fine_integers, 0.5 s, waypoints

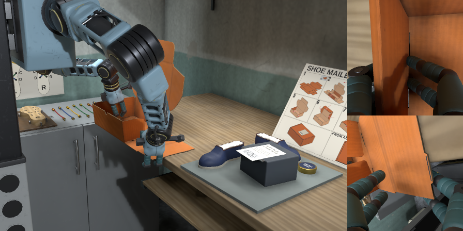R 300 -208 880, 24 70 -67, -23 -63 -74, 56, tips 19 -36 131, 19 36 131, -19 36 131, -19 -36 131. L 370 175 890, 24 23 -94, 2 -97 -24, 6, tips 18 9 128, 19 -13 129, -19 -11 129, -19 10 126. Base. Camera -276 -1204 1376, 53 79 -31, 83 -55 1
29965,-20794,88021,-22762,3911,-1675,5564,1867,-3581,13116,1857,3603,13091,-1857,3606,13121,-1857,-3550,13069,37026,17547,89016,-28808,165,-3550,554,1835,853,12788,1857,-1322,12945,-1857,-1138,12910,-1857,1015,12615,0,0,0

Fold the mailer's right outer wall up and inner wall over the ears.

32252,-20376,92646,-21873,3082,-1548,5567,1866,-3590,13117,1857,3609,13093,-1857,3585,13041,-1857,-3491,13059,36977,17642,88344,-28773,231,-3527,0,1806,761,12813,1857,-411,12605,-1857,-429,12669,-1857,1069,12757,33,9,2
